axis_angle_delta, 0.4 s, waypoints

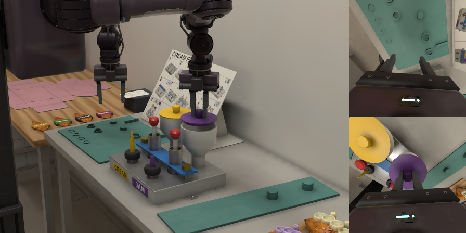R 495 -46 1067, 0 0 -100, 71 -70 0, 23. L 385 346 1017, 0 0 -100, 91 -40 0, 66. Base. Camera -366 -1400 1613, 47 82 -33, 87 -50 -1

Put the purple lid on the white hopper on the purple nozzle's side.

right position: -0.1 -0.1 -0.4; rotation: 0.32 -0.94 0.09 0.4; gripper: 0.0
left position: 0.0 -0.1 0.0; rotation: -0.59 0.71 -0.38 0.4
base: 0.0 0.0 0.0
